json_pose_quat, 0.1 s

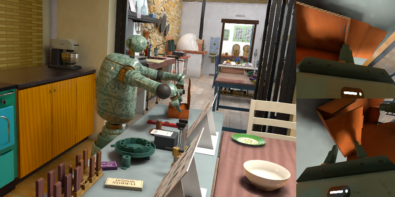R 488 -51 870, 44 53 -72, 6 78 62, 52. L 501 195 850, 0 1 -100, 6 100 1, 0. Base. Camera 227 -2148 1372, 1 98 -21, 100 0 7
{"right": {"position": [0.488, -0.051, 0.870], "rotation": [0.204, 0.103, 0.922, 0.312], "gripper": 0.052}, "left": {"position": [0.501, 0.195, 0.850], "rotation": [0.001, 0.031, 1.000, 0.007], "gripper": 0.000}, "base": [0.000, 0.000, 0.000]}

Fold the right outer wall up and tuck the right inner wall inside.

{"right": {"position": [0.492, -0.037, 0.869], "rotation": [0.213, 0.098, 0.935, 0.266]}, "left": {"position": [0.501, 0.196, 0.834], "rotation": [-0.004, 0.031, 0.999, 0.008]}}
